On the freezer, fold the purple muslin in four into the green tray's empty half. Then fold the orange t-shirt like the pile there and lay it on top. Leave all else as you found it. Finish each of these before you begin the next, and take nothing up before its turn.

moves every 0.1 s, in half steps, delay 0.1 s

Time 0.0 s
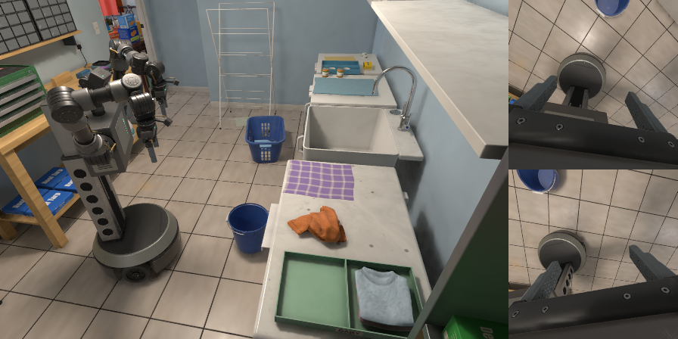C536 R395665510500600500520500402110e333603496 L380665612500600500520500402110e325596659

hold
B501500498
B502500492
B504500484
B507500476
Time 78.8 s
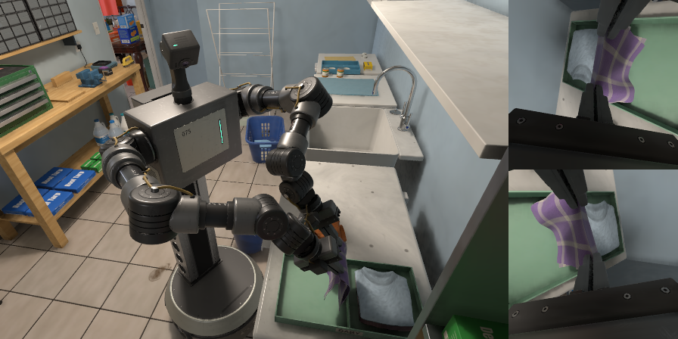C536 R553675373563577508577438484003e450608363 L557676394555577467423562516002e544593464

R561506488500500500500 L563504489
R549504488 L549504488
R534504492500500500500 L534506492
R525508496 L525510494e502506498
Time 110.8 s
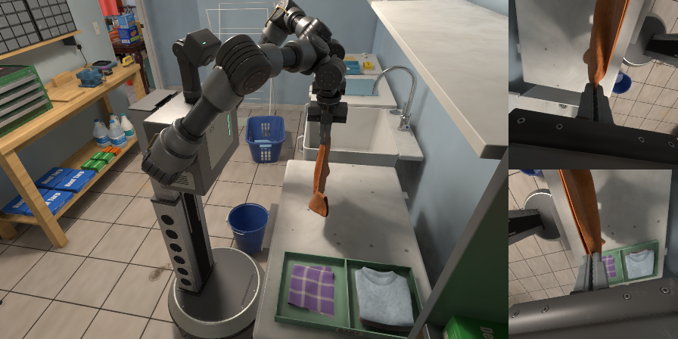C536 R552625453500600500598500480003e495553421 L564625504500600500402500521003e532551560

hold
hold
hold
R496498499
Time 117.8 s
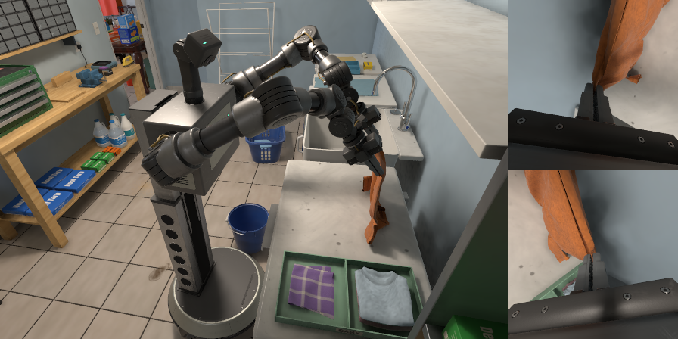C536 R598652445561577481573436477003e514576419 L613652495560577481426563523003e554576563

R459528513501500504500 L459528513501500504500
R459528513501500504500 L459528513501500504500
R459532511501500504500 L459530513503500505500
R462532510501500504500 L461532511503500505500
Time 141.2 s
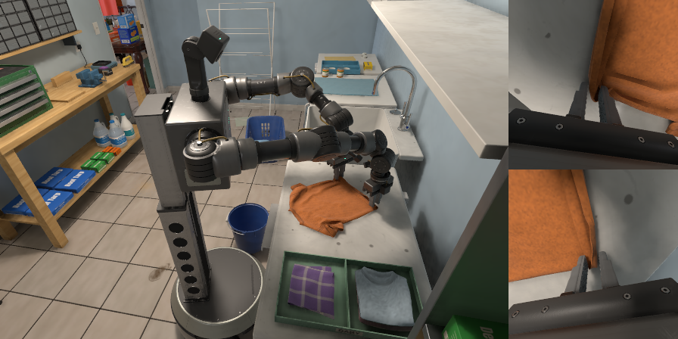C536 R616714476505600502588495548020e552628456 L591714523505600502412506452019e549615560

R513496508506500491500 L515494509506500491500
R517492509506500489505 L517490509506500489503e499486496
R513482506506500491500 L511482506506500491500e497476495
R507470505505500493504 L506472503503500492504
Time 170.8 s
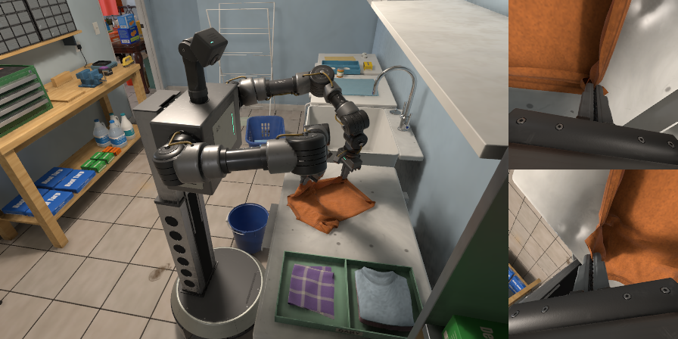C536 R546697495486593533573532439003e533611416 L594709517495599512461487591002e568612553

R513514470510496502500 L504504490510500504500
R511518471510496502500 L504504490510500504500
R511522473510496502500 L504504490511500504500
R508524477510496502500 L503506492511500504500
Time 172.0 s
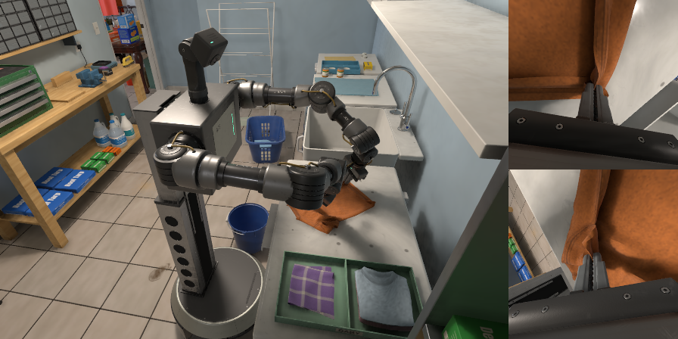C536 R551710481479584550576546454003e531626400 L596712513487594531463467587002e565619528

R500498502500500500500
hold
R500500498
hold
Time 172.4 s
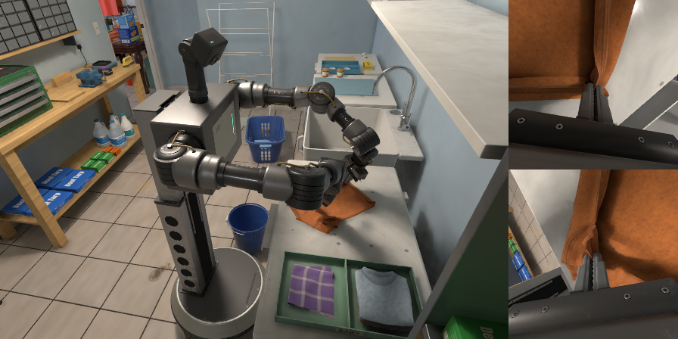C536 R551711481479584550576546454003e531626400 L596712513487594532463466586002e564619527

hold
R501502496 L501500496
R504506490 L503502492
R504506487 L504504490500500502500
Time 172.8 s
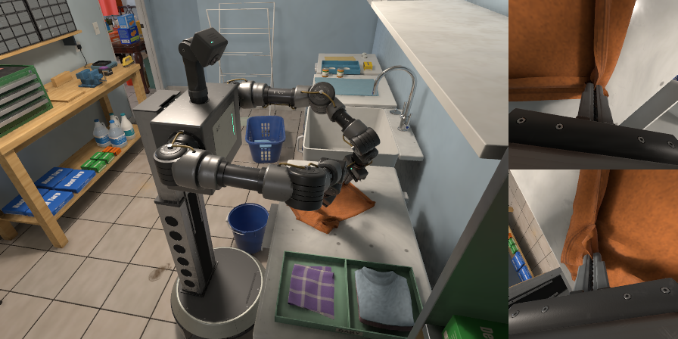C536 R551711481479584550576546454003e531626400 L596712513487594532463466586002e564620527

R504506490502500500505 L503504492498500502510
R501502494 L503502496498500500506
R500500498500500500508 L500500498500500500509
hold
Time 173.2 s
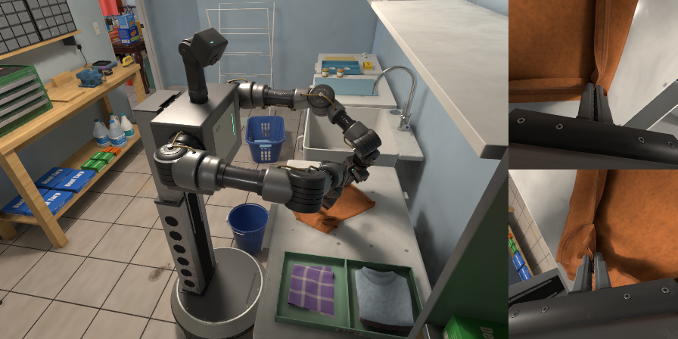C536 R552712479479583551576547455007e530627399 L597713511486594531463466587006e564621525

R500500498500500500505 L500498498500500500506
hold
R501500496 L502500498
R503500494496500499500 L503500492498500500500
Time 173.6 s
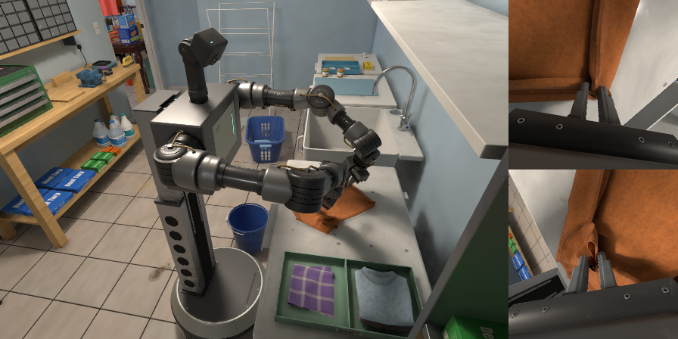C536 R552712479479584551576547455016e530627399 L597713511486594531463466587016e563621524

R508500489494500499500 L504500487496500497500
R511500484494500499500 L505500483494500497500
R511498482494500497504 L507500481494500497504
R511496482492500497500 L510496479492500497500
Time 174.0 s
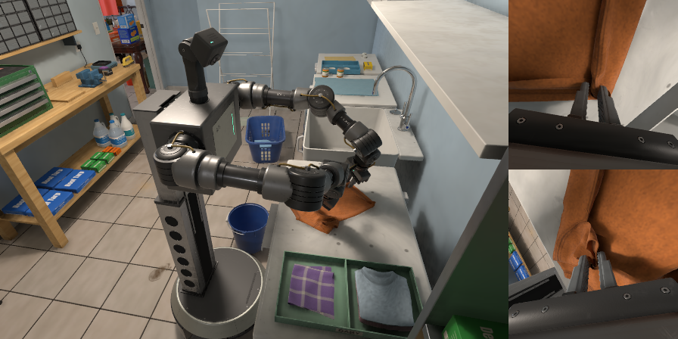C536 R554712477479585548576545453016e530626399 L598713509487595529463468587016e563621524

R513492484490502496505e503472509 L507492481490500496506
R511478486487502496500e504458511 L509476485489500496500
R508462487483504495504e502452513 L508462487485500493504
R506448487479506494500e500442512 L505450485485500493500
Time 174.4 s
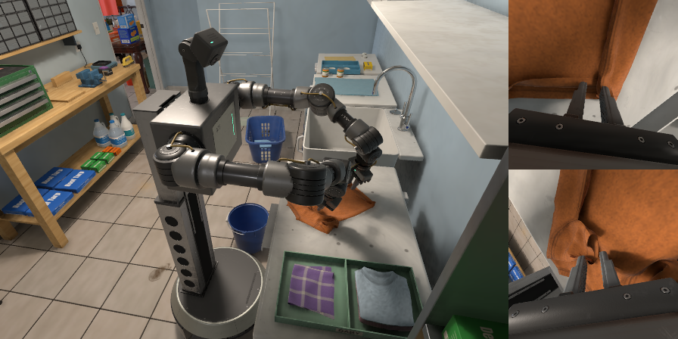C536 R556711473482588543577540450022e531621401 L600711505490597523462474589022e564619526

R504446487479510494506 L500448486485500493506
R501446484477516494500 L499448484487500496500
R499446482477520494506 L498448486489500496506
R497444481475520494500 L499446484489500496500
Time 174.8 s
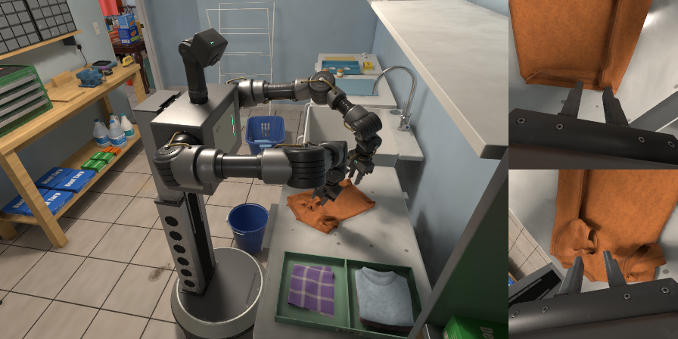C536 R557702471487594532575531442032e530610403 L600703502494599515462484591032e565611535

R495442481475520494506 L497444485489500496506e497456528
R491440480474522495500 L497442483489500496500e494450525
R487438479474522495506 L495440485490500496506e491448519
R484434477474520495500 L495438483490500496500e489448518
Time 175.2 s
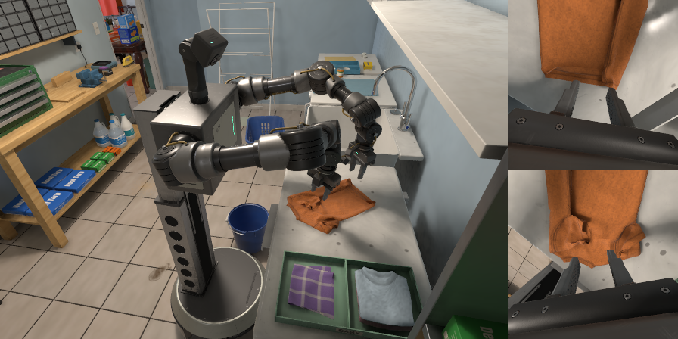C536 R556689467495599515565515426044e529598406 L600690499497600506461493592044e565602540

R484436477477520494500 L495440483490500496500
R490458486485514495500 L496462487492500497500
R495484495
hold
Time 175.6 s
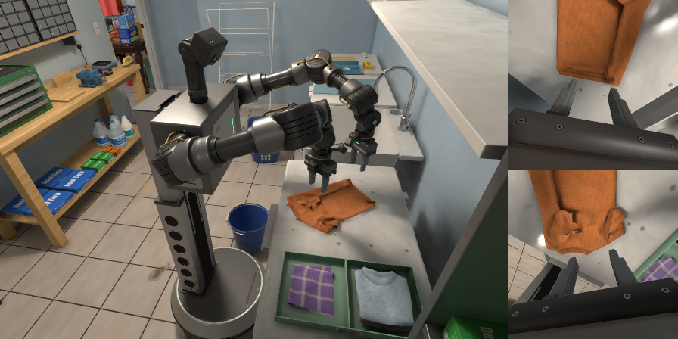C536 R553677463500600501555501417050e526587411 L599679496500600500461500592050e563594543

L502500500
hold
R500502498500490500500 L500502498
R503506496500476500500 L503508494
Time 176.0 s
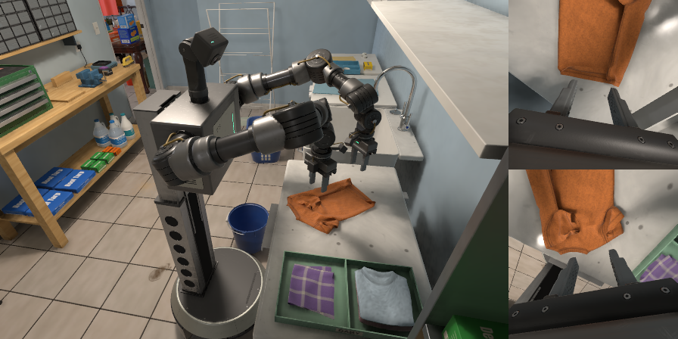C536 R554677462500600500555500416050e526586411 L599680495500600499461500592050e563594544

R505510493500466500497 L506514489500500500497
R508514491500462500500 L508516487
R508514491500460500500e498496502 L508518487500500500497
R505512493500460500500 L508516487
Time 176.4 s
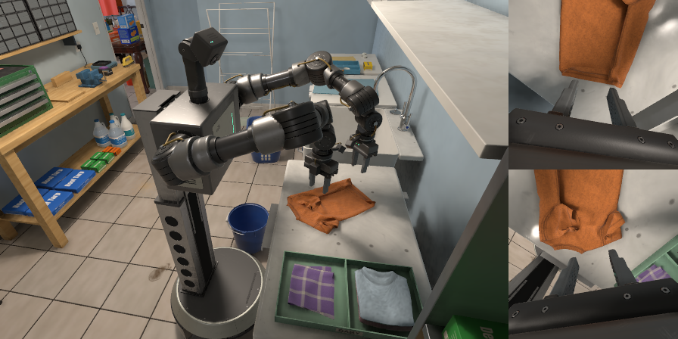C536 R554679461500600500570500429047e526587411 L600682494500600499461500592047e563595541

R503510494500460500500 L508514489
R503512492500460500500 L508514489
R506514491500460500500 L508516489502500500497
R508512491500460500500 L508516487
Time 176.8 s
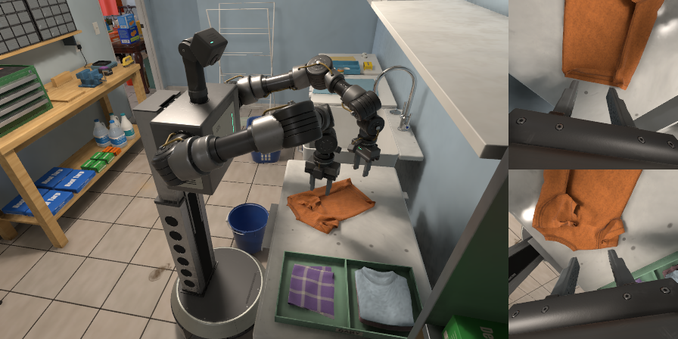C536 R555681460500600500587500451047e526587411 L602685492500600499461501592045e563598538

R505512493500460500497 L506516487
R505512493500460500500 L506516489
R505512493500462500500 L508516491500500500497
R507512493500462500500e500496502 L508516489
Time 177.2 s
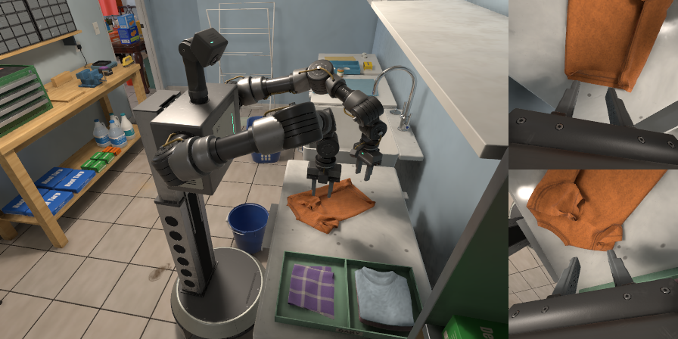C536 R556684458500600500597500474044e526587411 L603688489499600500461500592042e563601534

R506512491500460500500e499496504 L508514487
R506512491500460500500e500498502 L508514487
R506512491500460500500 L506516487500500498497
R505512493500462500497 L508516489
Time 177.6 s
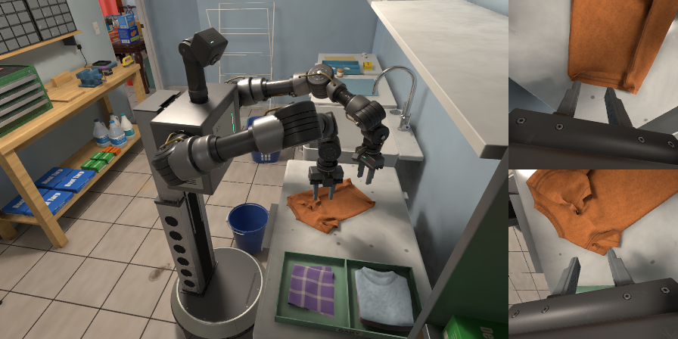C536 R558687456499600500600501504044e526587412 L605691487499600500461500592039e563604529

R505512493500462500500 L508514489
R505512493500460500500 L508514489
R505512493502460498500 L506516487500500500497
R506512491500462500500 L506516489
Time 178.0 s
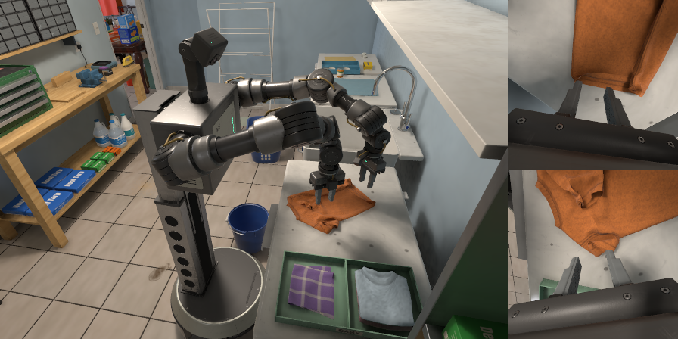C536 R559689455499600500595501531041e526588412 L607694485500600500461500592036e562607526

R506512491500462500500e499496506 L508514487
R505512493500460500500 L508514489
R505512493500460500497 L508516489500500500497
R505512493500460500500 L508516489
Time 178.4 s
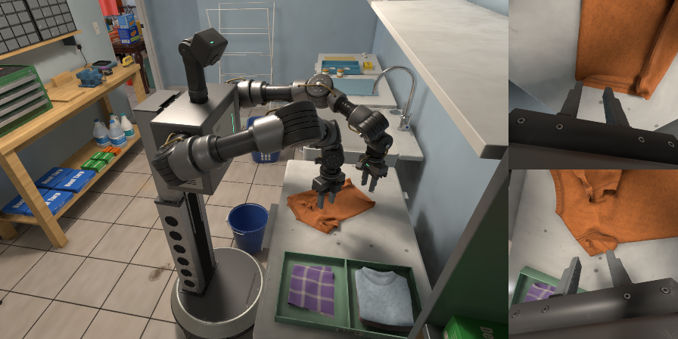C536 R560692453499600500583500555041e526587413 L608697482500600500461500592033e561611521

R505512493500460498500 L508516487
R506512491500460498500e503512492 L506516487
R506512491500460500500e506516491 L508516489500500500497
R505512493500460500500e506518491 L508516489
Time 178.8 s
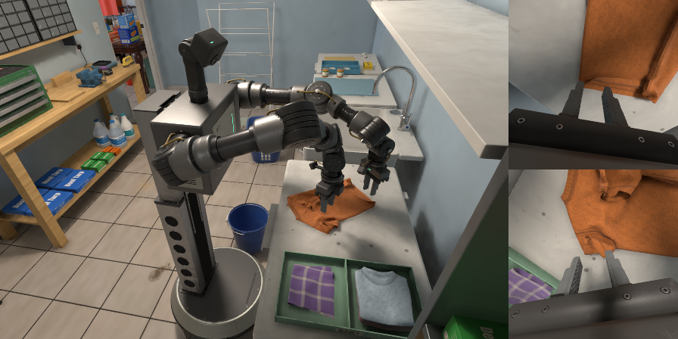C536 R561694452500600500565500576038e527588413 L610701480500600500461500592030e560615516

R505512493500460500500e505514495 L508516489
R505514493500462500497e503514494 L506516487
R505510493500470500500e503512494 L506510491
R503504496500484500500 L503506494
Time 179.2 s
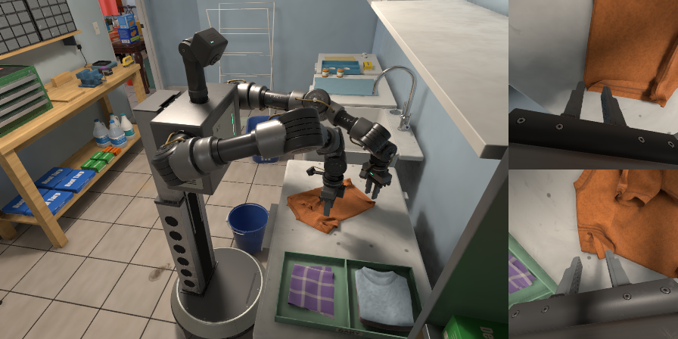C536 R563697450499600500542500591038e528592411 L611704478500600500461500592027e557620510

hold
L500500500
hold
hold
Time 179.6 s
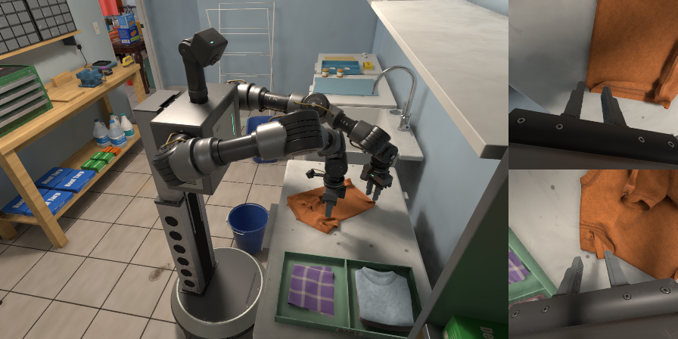C536 R563697450499600500535500594035e528592411 L612705477500600500461499592027e557622509

hold
R494510501500486500500 L500502500
R487518504500474500497 L500504500
R484524507500466500500e505516497 L500506500
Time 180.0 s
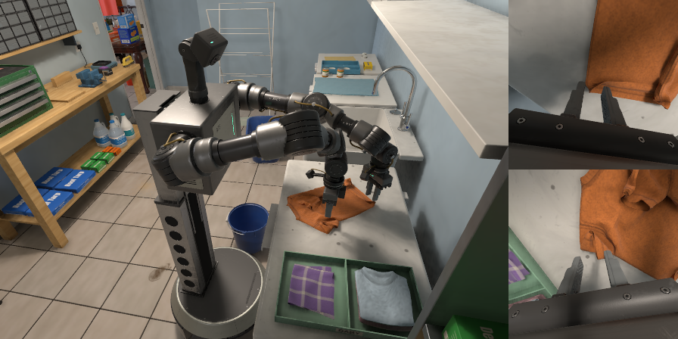C536 R563697450499600500534500594035e528593411 L612705477500600500461499592027e557622509

R484522507500466498500e505522493 L500508498
R487522506500466498500e505520495 L500508498
R487520504500466500496 L500508498
R489522504500466500500 L500508500
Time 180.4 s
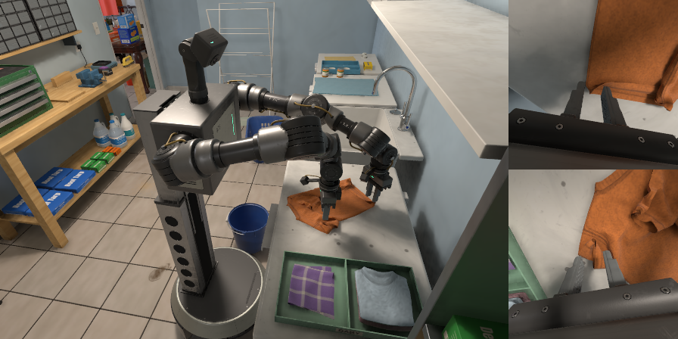C536 R560702451500600500510500600032e529596410 L612706477500600500461500592027e556623508

R491522506500466500500e506516503 L500510502
R493520505500466500500e506518501 L500510500498500500500
R495520503500466500497 L500510498
R496520501500470498500e504518499 L500510498
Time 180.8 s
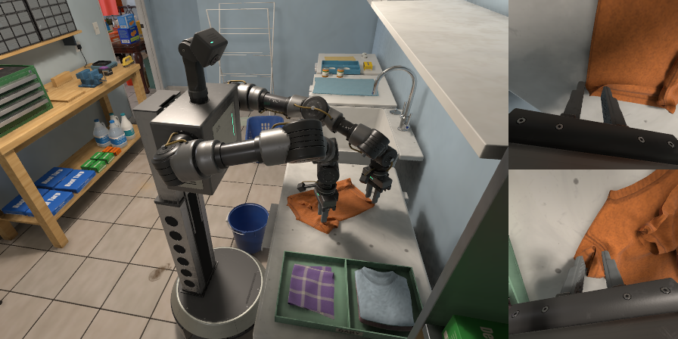C536 R558706452500600500486500599028e530599411 L612708477500600500461500592027e556625508

R498520502500474498500e505526493 L500510498
R498520500e505528493 L500510498
R500520500500494500500 L500512498
R500520500 L500514500
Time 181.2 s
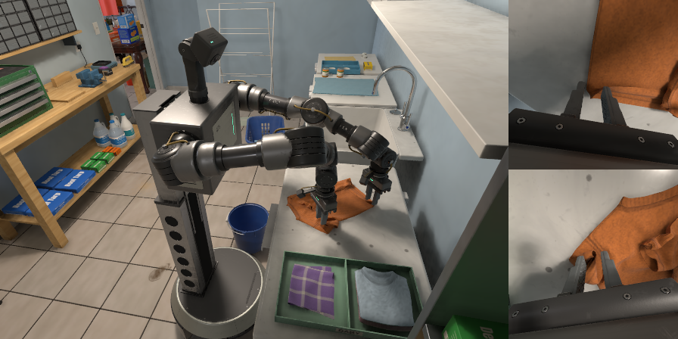C536 R557711452500600500469500595025e531603410 L612710476500600500461500592027e556626508

R500520502 L500512500
R498518502 L500512498
R500516500 L501512496
R500510500
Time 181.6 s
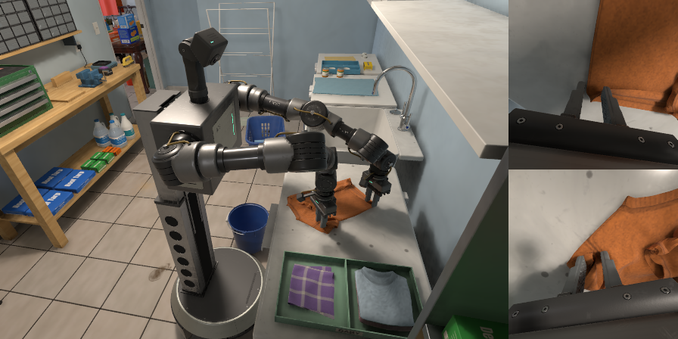C536 R557715452500600500468500595025e532606411 L612713476500600500461500592027e556629507

R500506500 L500504500
hold
hold
hold
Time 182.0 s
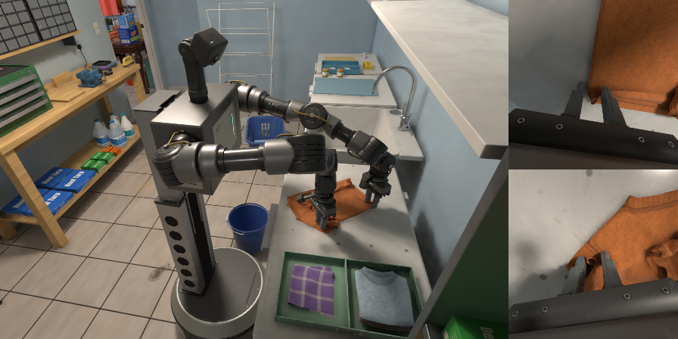C536 R557716452500600500468500595025e532608411 L612714476500600500461500592027e555630507

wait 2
L500502500
L500506500
L500508500
L500506500
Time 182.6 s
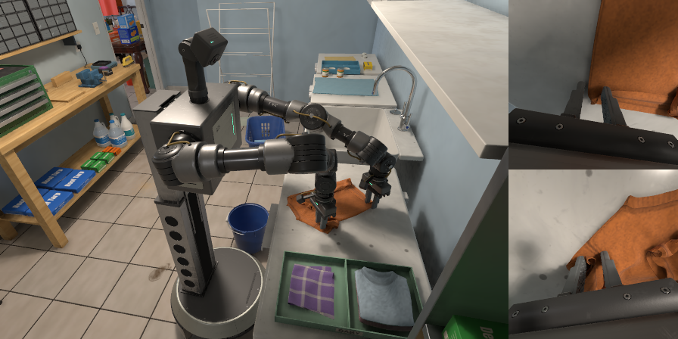C536 R557716452500600500468500595025e532608411 L612715476500600500461500592027e555630506

L500506500
L500506500
L500508500
hold
